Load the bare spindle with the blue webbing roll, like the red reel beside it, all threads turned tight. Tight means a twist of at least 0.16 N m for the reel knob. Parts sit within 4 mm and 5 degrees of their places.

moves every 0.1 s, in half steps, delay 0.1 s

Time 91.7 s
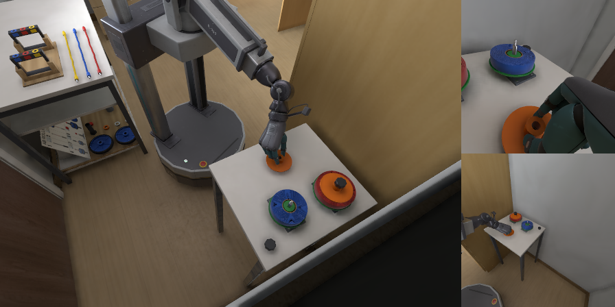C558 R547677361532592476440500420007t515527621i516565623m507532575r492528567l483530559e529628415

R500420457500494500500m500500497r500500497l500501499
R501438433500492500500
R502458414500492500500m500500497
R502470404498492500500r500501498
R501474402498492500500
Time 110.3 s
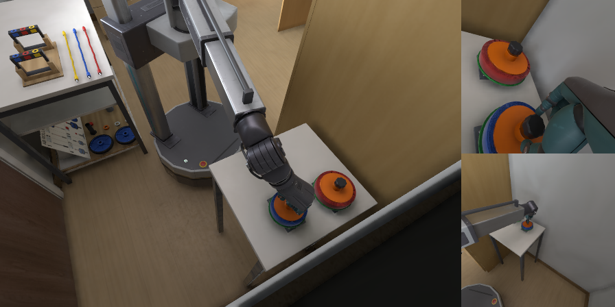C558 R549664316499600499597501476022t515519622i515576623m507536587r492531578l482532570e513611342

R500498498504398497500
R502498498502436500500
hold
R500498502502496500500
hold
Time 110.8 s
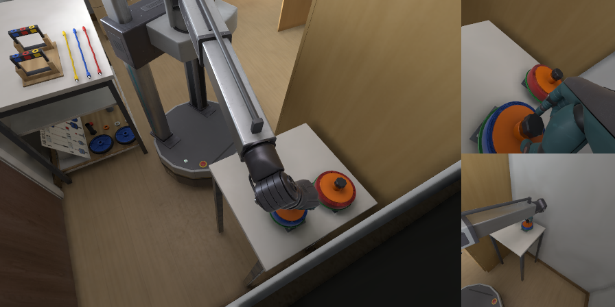C558 R549664315500600499590500544022t515519622i515576623m507536587r492531578l481532570e517612323

R500500500t500501500
Rt500505500i500496500
R502500500500502502500t500508500i500492500
R502500500500508500500t500511500i500490500
R502500500500520500500t500511500i501489499
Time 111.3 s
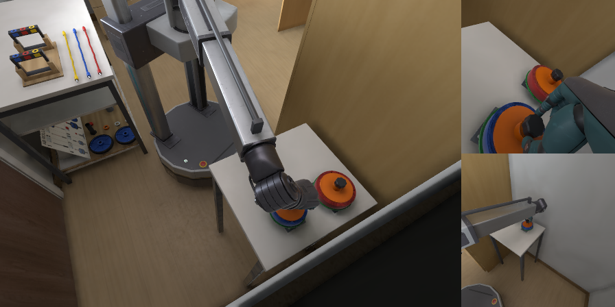C558 R549664315500600500590500543013t515525622i515571623m507536587r492531578l481532570e517612323

R500500500500556500500t500501499i500498500m500500499l501500500
R500502500500590500500t501508496i501492498m500499497r500499497l501500498
R500502502500606500500t503516493i502484496m500498496r500499496l502499496
R502500502498608500500t503518494i502482496m500498496r500499496
R500500500498608500500t504518494i503482496m500498496r500499496l502499496
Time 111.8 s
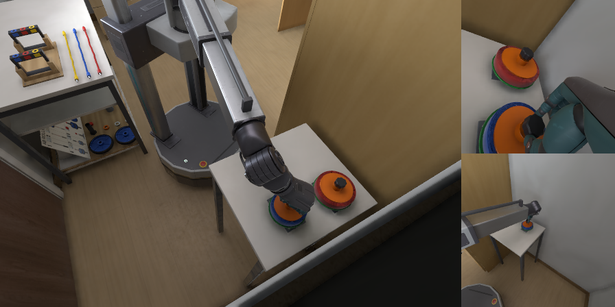C558 R549664315500600501597501475009t514527621i516567623m507535584r492531575l482532567e513612338

R500500500498610500500i502483496m500498496r500499496l501499496
R502500502496610501500m500499496r500499496l501499496
R502500502496608503500m500499496r500499496l501500496
R504498501498608502500i503482496m500499496r500499496l501500496
R504498499498608502500m500499496r500499496
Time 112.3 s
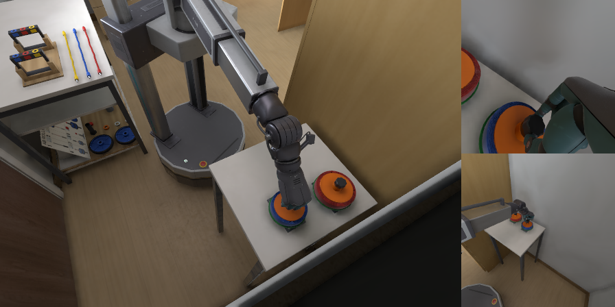C558 R549664316500600501529501404008t514527621i515567623m507533578r492529570l483530561e524611361

R504498499498610502500m500499496r500499496l500500498
R504498499498610502500m500499496r500500496l500500498
R504498499498610502500
R504498499498610502500t506518494m500500497r500500497l500501499
R504498497500608502500
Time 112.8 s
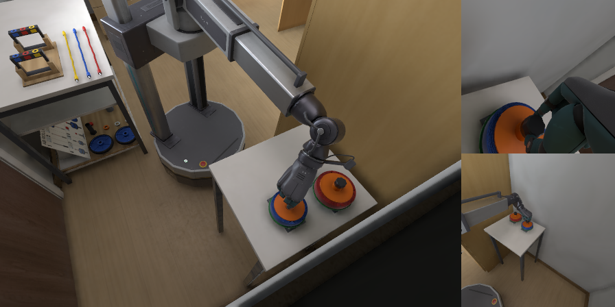C558 R549664316501600500433501426007t513527621i516567623m507531573r492529566l483530557e547612360

R504498497503602504500
R504498497503564504500m500501498r500501498
R504498497500522502500
hold
hold
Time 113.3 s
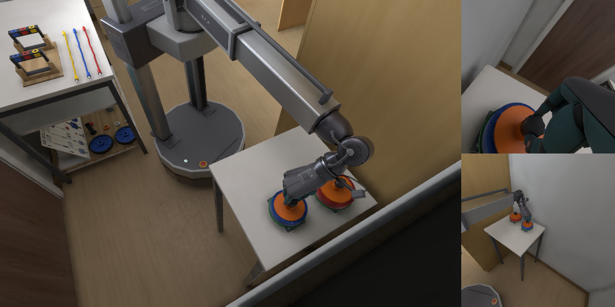C558 R549664316500600499403500475007t514528621i516568623m507532570r492529564l483531556e560612346

R500500500500500500500
hold
hold
R502500498
R500500500
hold
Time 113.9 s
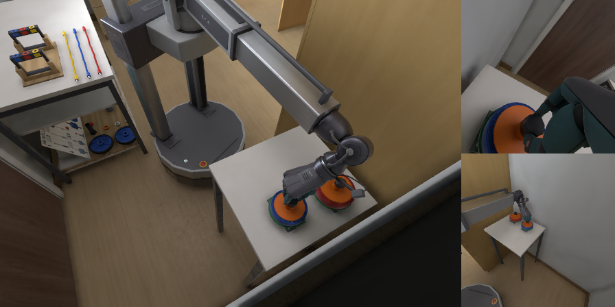C558 R549664316500600499403500475008t515527621i516567623m507532569r492529564l483531556e560612347

hold
hold
R502500498t504516495i502483496
R501498496t502508498i501492498
R503498495502500500500t500499500i501500500r500500501
R503498495502498500500i500501500r500499500
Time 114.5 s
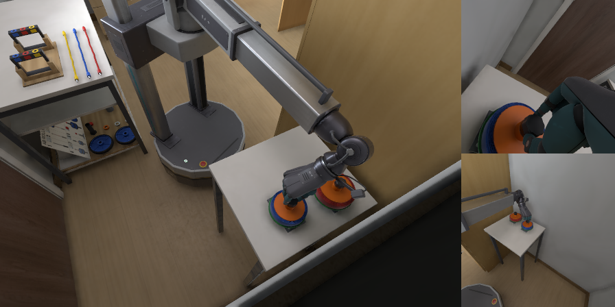C558 R549664316500600499403500475008t515527621i516568623m507532569r492529564l483531556e560612346

Rt501499500r500500499
R500498498500492500500t501499500i499500500r500500499
R500500500500480500500t501498500i500501500
R500500500500446500500t500494500i500505500m500500502r500500501l500500501
R500500500500412500500i500505500m500501508r499500503l500499505
